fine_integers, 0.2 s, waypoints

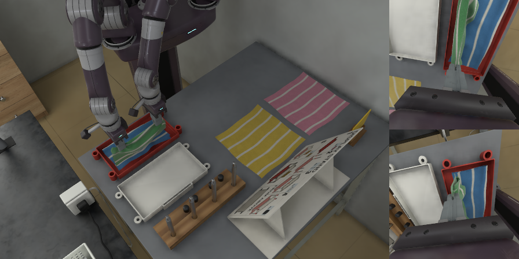R 360 -379 131, 1 0 -100, -99 -12 -1, 3. L 338 -217 130, 0 -1 -100, -99 -14 0, 2. Base. Camera 1123 -462 1122, -54 27 -80, 54 84 -8
36026,-37901,13086,-23535,20763,-87,283,33769,-21711,13042,23646,-20626,142,249,0,0,0

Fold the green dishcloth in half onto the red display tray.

36079,-37902,15776,-23551,20773,-30,475,33916,-21680,15750,23660,-20637,68,169,0,-1,0
